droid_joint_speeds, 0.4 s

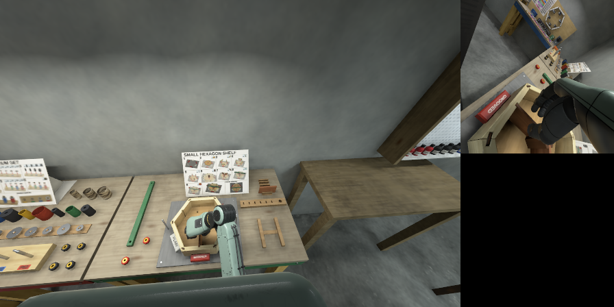R joints -97 1 115 37 -98 -79, -94 391 111, -2 22 -97, -100 -5 1, 25, tips 20 34 149, 30 78 150, 8 78 150, -13 48 80. Torso joints 755. Base. Head 86 42. Camera 36 84 902, 5 74 -67, 100 -7 0

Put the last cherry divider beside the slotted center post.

[0.22, 0.13, 0.10, 0.00, -0.17, 0.28, 0.78, 0.000, 0.000, 0.000, 0.000, 0.000, 0.000, 0.000, 0.000, 0.000, 0.000, 0.000, 0.000, 0.000, 0.000, 0.000, 0.000, 0.00, 0.00]
